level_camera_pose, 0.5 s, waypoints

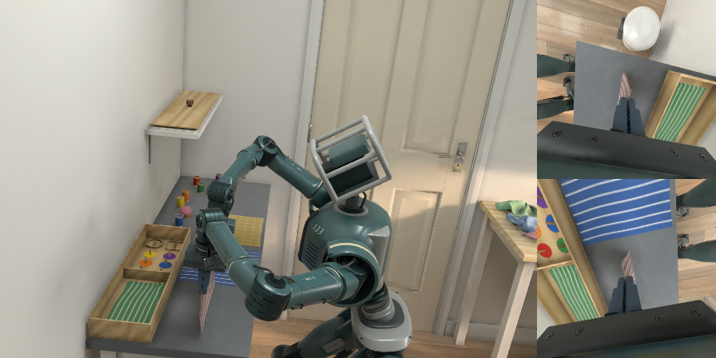R -101 823 1437, -5 100 0, 100 5 -5, 2. L -110 822 1247, -6 100 0, -100 -6 5, 2. Base. Camera 1752, 3 36 93, 100 -9 0
R475706609495600500600505495002 L473706562494600500400494505002 B500500500

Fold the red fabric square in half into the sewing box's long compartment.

R469697609483598501598517495005 L466697562482598500402482504004
